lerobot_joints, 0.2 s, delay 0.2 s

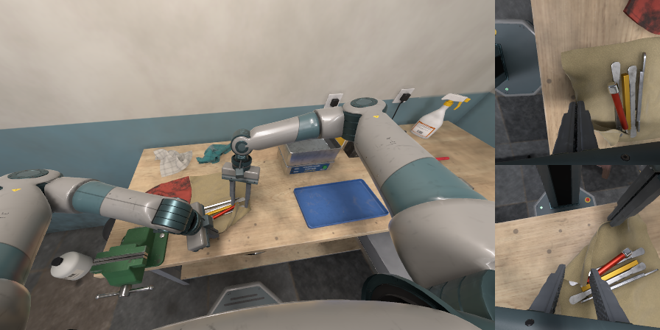R joints 85 22 -104 106 99 -72 -80, 460 -26 987, -29 10 -95, 33 94 -1, 44. L joints 70 36 -105 142 -133 77 30, 364 79 953, 13 -24 -96, 98 16 9, 2. Torso joints 853. Base. Head -8 48. Camera 135 -10 1576, 66 -9 -75, -14 -99 0
{"right_j1.pos": 84.6, "right_j2.pos": 22.4, "right_j3.pos": -104.3, "right_j4.pos": 106.4, "right_j5.pos": 98.5, "right_j6.pos": -72.2, "right_j7.pos": -79.7, "right_grip.pos": 34, "left_j1.pos": 70.4, "left_j2.pos": 35.9, "left_j3.pos": -105.4, "left_j4.pos": 142.5, "left_j5.pos": -133.3, "left_j6.pos": 76.8, "left_j7.pos": 29.8, "left_grip.pos": 1, "t1.pos": 853.4, "forward.pos": 0.0, "left.pos": 0.0, "turn_left.pos": 0.0, "pan.pos": -8.0, "tilt.pos": 48.1}

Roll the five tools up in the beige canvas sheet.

{"right_j1.pos": 82.1, "right_j2.pos": 19.7, "right_j3.pos": -105.2, "right_j4.pos": 104.9, "right_j5.pos": 95.9, "right_j6.pos": -70.6, "right_j7.pos": -78.2, "right_grip.pos": 34, "left_j1.pos": 70.5, "left_j2.pos": 35.9, "left_j3.pos": -105.4, "left_j4.pos": 142.5, "left_j5.pos": -133.2, "left_j6.pos": 76.8, "left_j7.pos": 29.7, "left_grip.pos": 0, "t1.pos": 853.4, "forward.pos": -0.1, "left.pos": 0.0, "turn_left.pos": 0.0, "pan.pos": -8.0, "tilt.pos": 48.1}
